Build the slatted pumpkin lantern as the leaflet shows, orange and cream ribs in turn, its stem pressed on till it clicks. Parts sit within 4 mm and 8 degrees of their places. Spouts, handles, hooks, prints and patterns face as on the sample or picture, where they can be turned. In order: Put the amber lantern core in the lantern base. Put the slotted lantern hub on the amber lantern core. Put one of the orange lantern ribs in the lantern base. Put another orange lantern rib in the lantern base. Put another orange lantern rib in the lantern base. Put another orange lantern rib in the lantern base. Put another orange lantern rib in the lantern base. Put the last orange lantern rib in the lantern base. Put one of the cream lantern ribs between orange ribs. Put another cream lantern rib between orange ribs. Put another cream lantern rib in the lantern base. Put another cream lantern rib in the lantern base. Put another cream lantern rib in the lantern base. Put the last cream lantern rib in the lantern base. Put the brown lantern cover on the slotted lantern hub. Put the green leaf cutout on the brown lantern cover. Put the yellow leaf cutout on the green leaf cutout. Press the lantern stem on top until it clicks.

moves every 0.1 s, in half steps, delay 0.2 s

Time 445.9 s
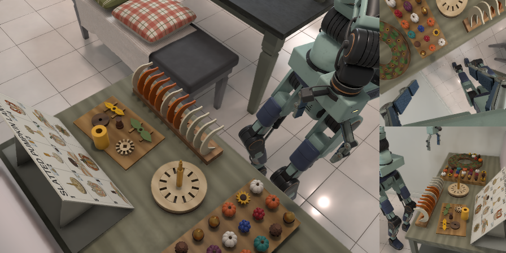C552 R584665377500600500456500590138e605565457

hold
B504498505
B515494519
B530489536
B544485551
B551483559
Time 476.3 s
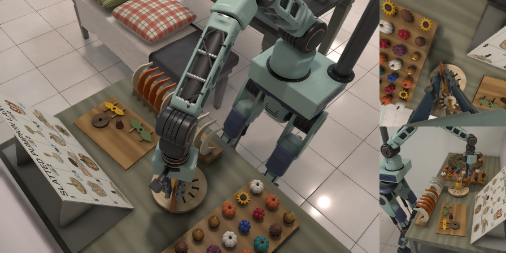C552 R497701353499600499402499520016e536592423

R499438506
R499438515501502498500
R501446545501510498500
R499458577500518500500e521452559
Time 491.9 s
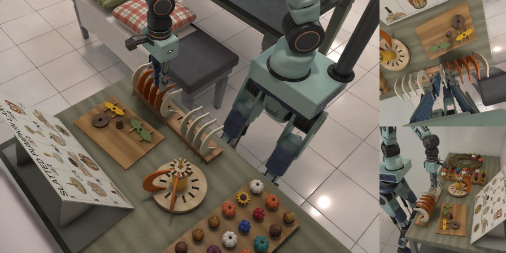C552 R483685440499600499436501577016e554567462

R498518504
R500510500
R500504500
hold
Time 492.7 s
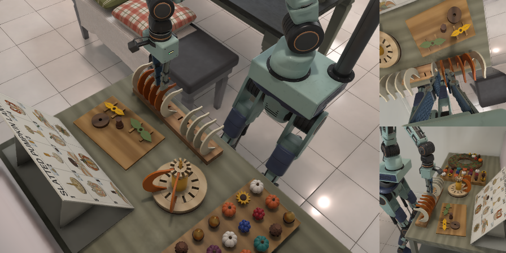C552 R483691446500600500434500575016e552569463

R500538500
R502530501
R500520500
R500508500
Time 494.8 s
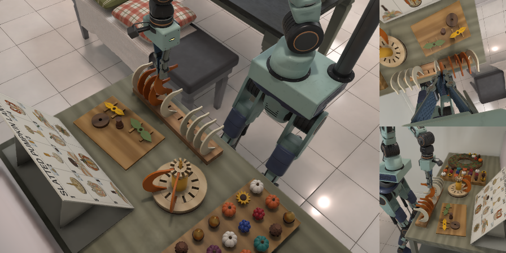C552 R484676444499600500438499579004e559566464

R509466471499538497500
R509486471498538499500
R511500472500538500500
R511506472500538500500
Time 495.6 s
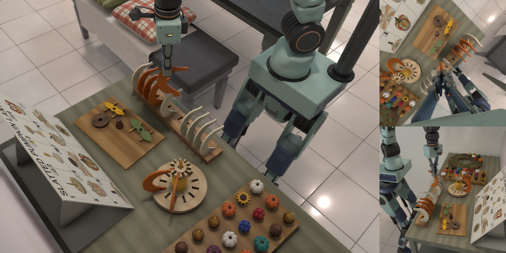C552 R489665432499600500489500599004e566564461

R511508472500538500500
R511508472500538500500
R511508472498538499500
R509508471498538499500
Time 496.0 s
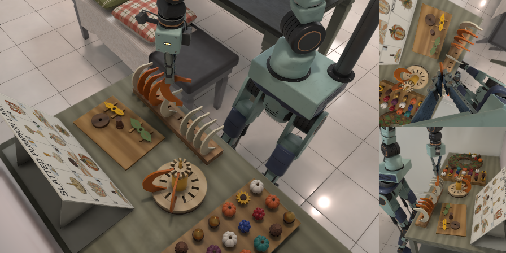C552 R491667426499600500518500598004e566564459

R511506472500538500500
R511506472500538500500
R512508470500538500500
R511508472500538500500
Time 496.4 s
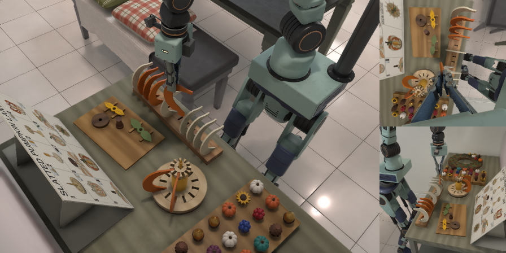C552 R494669420499600500545500589004e566564458

R511508472500538500500
R511508472498538499500
R509508471498538499500
R509506471500538500500
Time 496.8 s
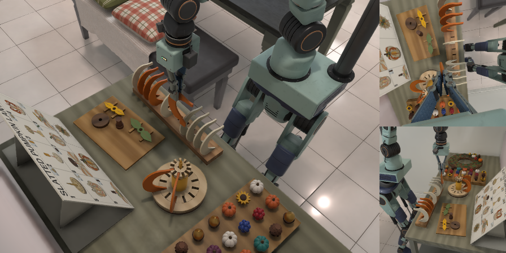C552 R496670414500600500569500572004e565564455

R511506472500538500500
R512506470500538500500
R511508472500538500500
R511508472500538500500
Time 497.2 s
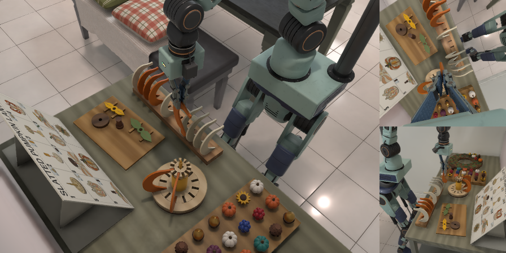C552 R499672408500600500587500549004e565565453

R511508472500538500500
R511508472500538500500
R509512471500538500500e493504492
R510518469499538502500e489506490
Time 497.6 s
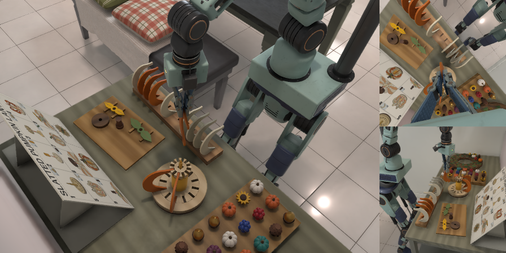C552 R501674401500600500598500522004e564565450

R511532472499538502500
R512546475500536500500
R508562479498528499500
R505574485498520499500
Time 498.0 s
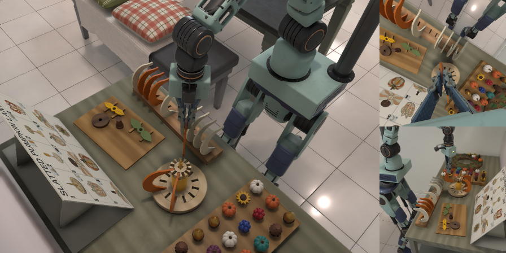C552 R504679395499600500600501493004e562567447

R503560493500512500500
R501540498
R500520500
R500510500
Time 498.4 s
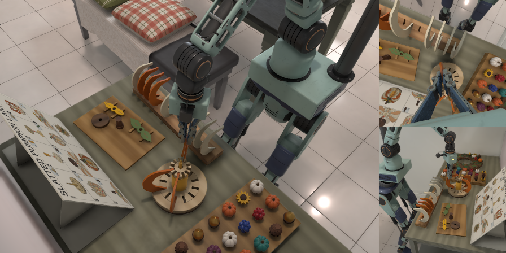C552 R505693392500600500598500480004e557570441

R500504500
hold
hold
R502508501
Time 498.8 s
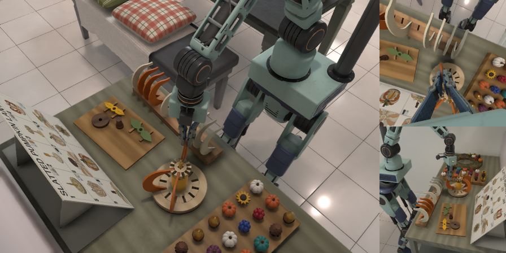C552 R505695392500600500598500480004e555571440

R501516503
R499520502
R500520500
R500518500
R500514500
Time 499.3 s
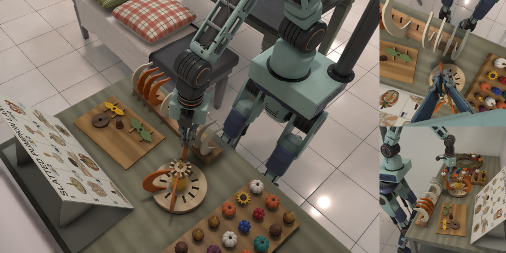C552 R505698393500600500598500480004e554572439

hold
hold
hold
R500500500500500500510
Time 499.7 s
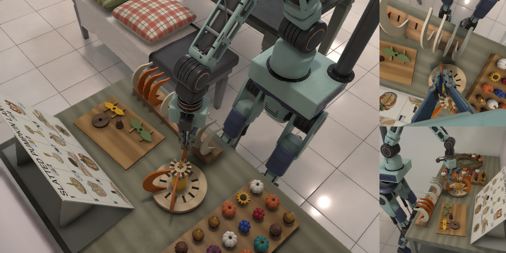C552 R505701393500600500598500480004e553573438

hold
hold
hold
hold
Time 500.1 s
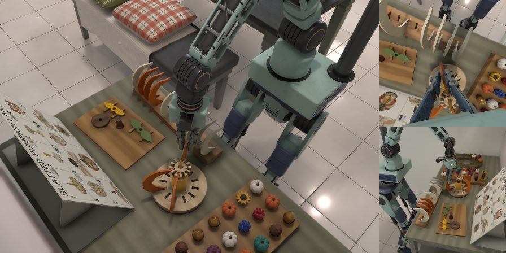C552 R505701393500600500598500480016e553573438

hold
hold
hold
hold
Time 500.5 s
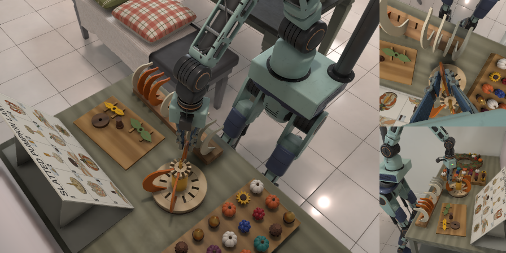C552 R505701393500600500598500480016e553573438

hold
hold
hold
hold
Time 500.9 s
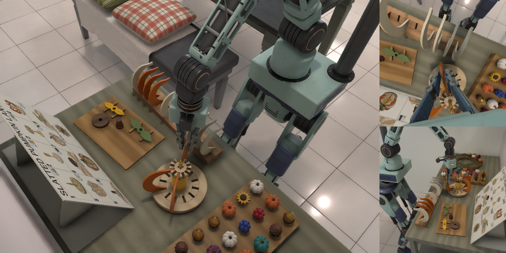C552 R505701393500600500598500480016e553573438

R500478500
R499456502
R497442505500502500500
R493442514500504500500
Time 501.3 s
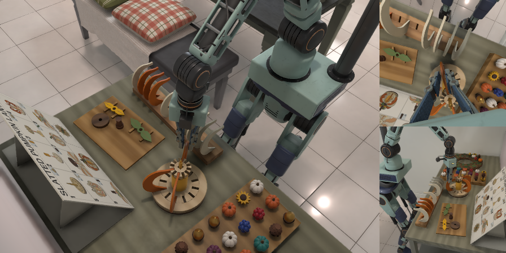C552 R505698393500600500598500480016e554572439

R481450540500512500500
R470460568500522500500
R463472587500528500500
R460482592500528500500
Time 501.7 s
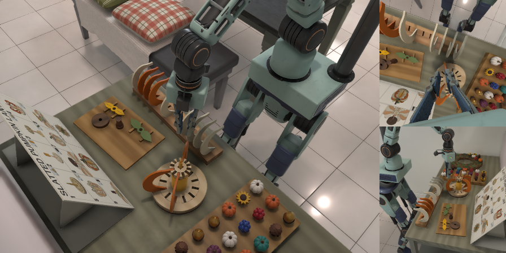C552 R502686399499600500596501474016e559568444

R459490596501528498500
R459494596501530498500
R459498596502530501500
R459502596502530501500
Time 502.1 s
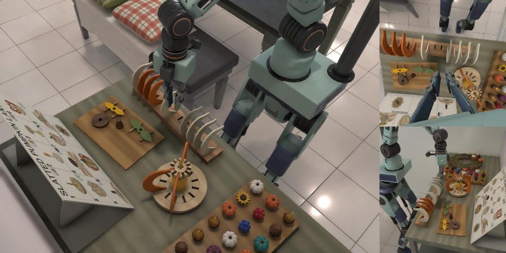C552 R493682419500600499588500453016e561566451

R459506596502530501500e478506523
R460512594502530501500
R465524583502526501500
R471534566500520500500
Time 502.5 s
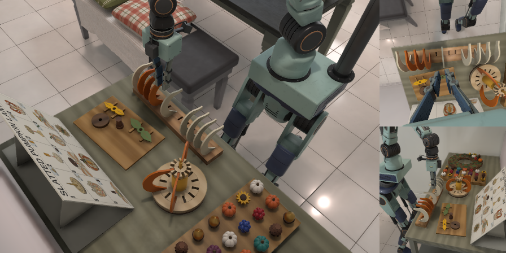C552 R484683440500600500575500434016e558567455

R481534540500512500500
R493526514
R501516503
R500510500502500501500
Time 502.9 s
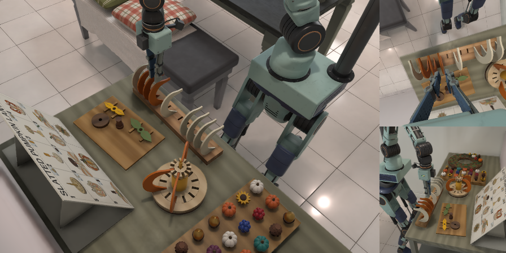C552 R478690452500600499566499425016e551570458

R500504500
hold
hold
hold
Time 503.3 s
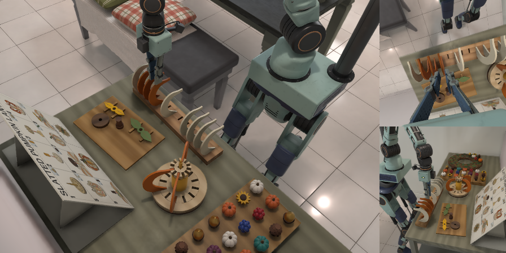C552 R478691452500600500566500425016e550570457

R501516498
R503530499
R502538501
R500538500
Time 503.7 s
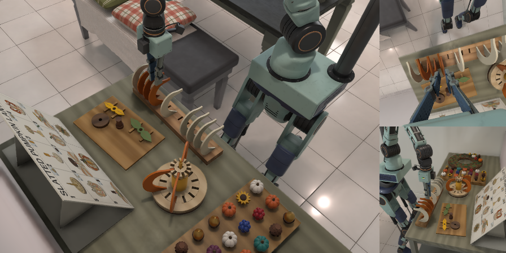C552 R479694452500600500566500425016e549570457

R500530500
R500520500
R500508500
hold
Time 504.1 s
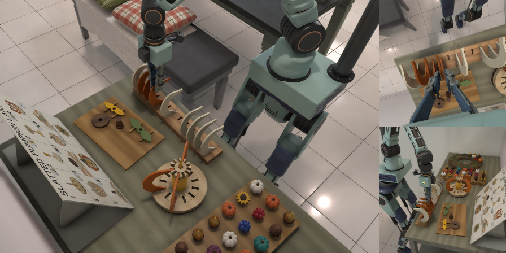C552 R479701452500600500566500425016e545573456

hold
R500500500500500500484
hold
hold
hold
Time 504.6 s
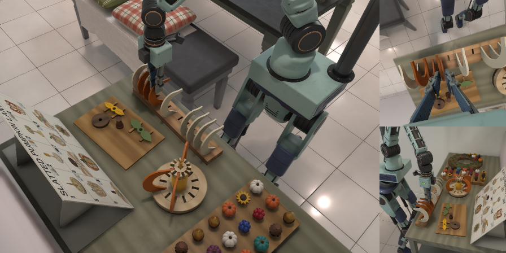C552 R479701452500600500566500425016e544573456

hold
hold
hold
hold
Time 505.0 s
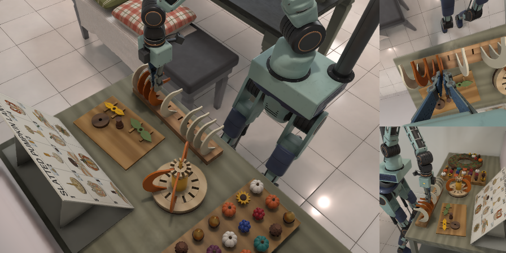C552 R479701452500600500566500425004e544573456

R500476500
R500450500
R502422496500496500500
R503404493500492500500
R507400486500484500500
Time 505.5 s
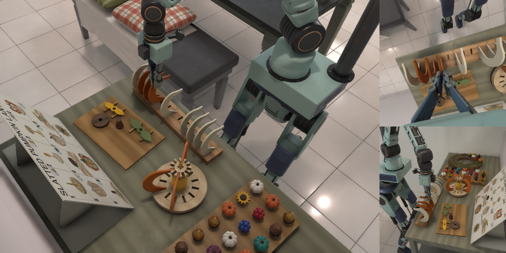C552 R479696452500600500566500425004e547571456

R512408479501476498500
R516430470501470498500
R518452467500464500500
R519472465500462500500
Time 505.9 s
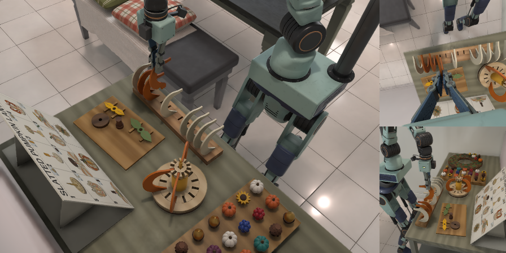C552 R480675449499600500575501433004e559566458

R518486467501464498500
R518492467499464497500
R517494464498462499500
R519496465500464500500
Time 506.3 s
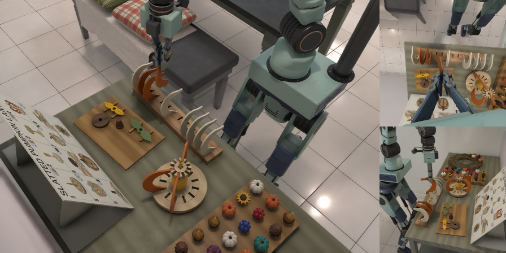C552 R485668442499600501590501456004e564564459

R519496465500464500500
R518496467498464499500
R518494467498464499500
R518494467500464500500
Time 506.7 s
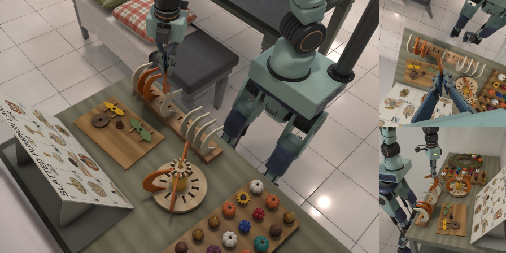C552 R489667434499600501599501483004e567564458

R519496465500462500500
R519496465500462500500
R518494467500464500500
R518494467500464500500
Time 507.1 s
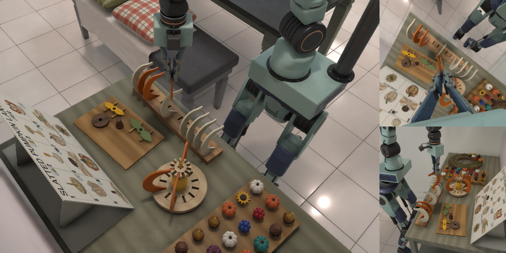C552 R493666427499600500599501511004e569563458

R518496467498464499500
R519496465498462499500
R519496465500462500500
R519494465500464500500
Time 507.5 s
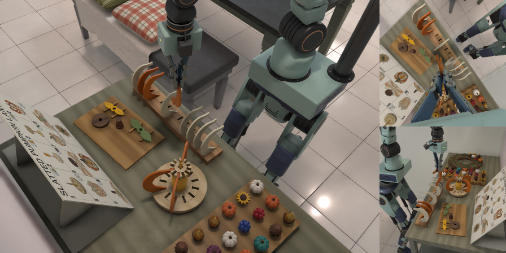C552 R497665419499600500592501538004e570563457

R518494467500464500500
R518494467500464500500
R519496465500464500500
R519496465500464500500
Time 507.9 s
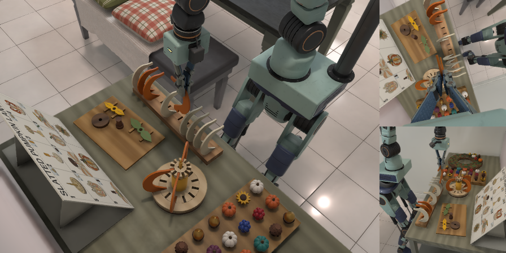C552 R501663412499600500578501562004e571563456

R516496466498462499500
R516494466498462499500
R518494467500464500500
R521496466500464500500
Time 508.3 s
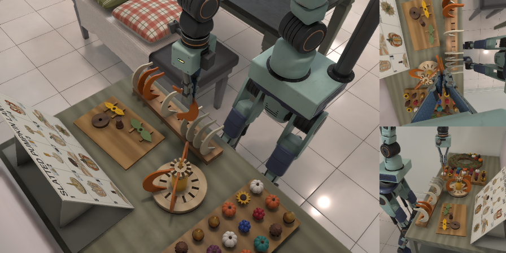C552 R506662404499600500557501582004e572563455

R519496465500464500500
R516494466500464500500
R518494467500462500500
R518496467500464500500
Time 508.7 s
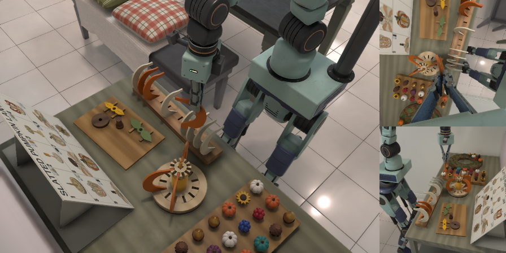C552 R510661397499600500533501595004e571563453

R519496465500464500500e488502497
R519498465498464499500
R518502467498464499500
R518512467500464500500
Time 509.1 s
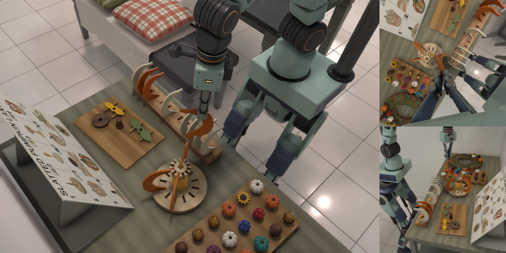C552 R514660389499600500505500600004e570564452

R518524467500464500500
R515542474500472500500
R510558483498480499500
R504578491498490499500
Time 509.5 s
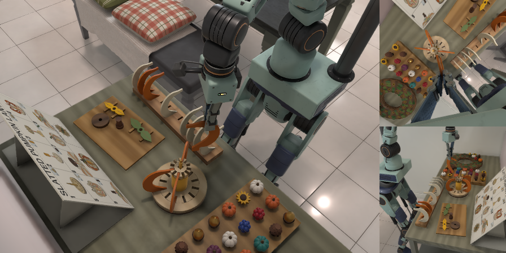C552 R518663382500600500477500597004e567565449

R502592496500496500500
R500596500
R499588502
R500562500
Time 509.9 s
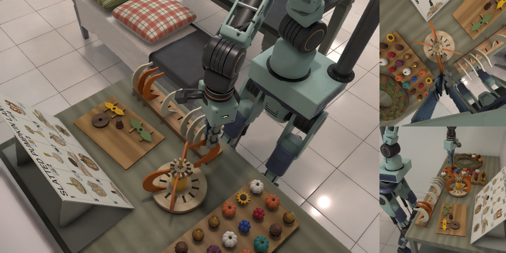C552 R519679379500600500468500595004e561568444

R500536500
R502520501
R500510500
hold
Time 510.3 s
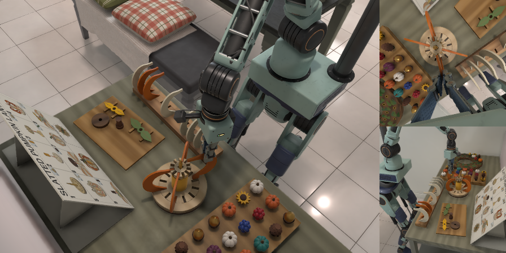C552 R519694379500600500468500595004e556571440

R500500500
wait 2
R500508500
R500516500
R500520500
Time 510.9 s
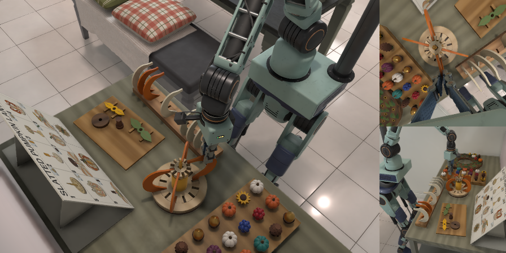C552 R519695379500600499468500595004e555572439

R500520500
R500516500
R500512500
hold
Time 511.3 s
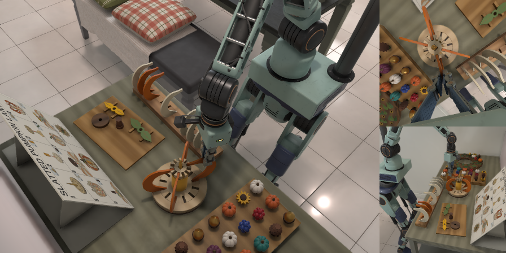C552 R519699379500600500468500595004e553573438

hold
hold
hold
R500502500500500500510
hold
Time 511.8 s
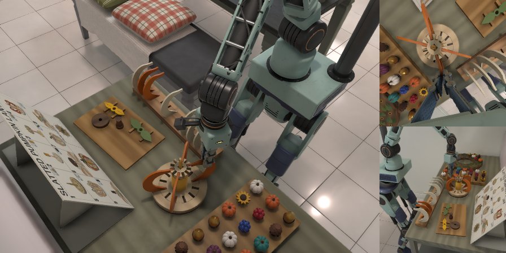C552 R519701379500600500468500595004e553573437

R500500500
hold
hold
hold
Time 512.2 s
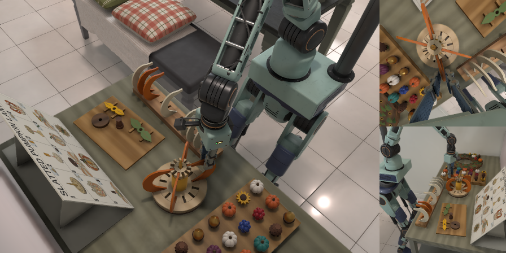C552 R519701379500600500468500595016e553574437

hold
hold
R500478500
R499454502
R496438509
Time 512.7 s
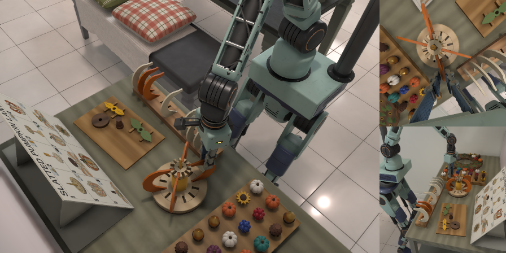C552 R519701379500600500468500595016e553573437

R490438517500498500500
R472448544500494500500
R459462571500490500500
R450476587500488500500
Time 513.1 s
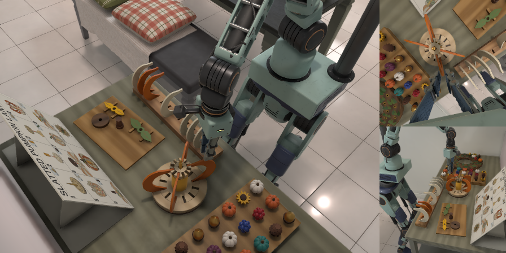C552 R518689381500600499467501595016e558569442

R447484592500486500500
R447492592501486498500
R447496592503486499500
R447498592502486501500
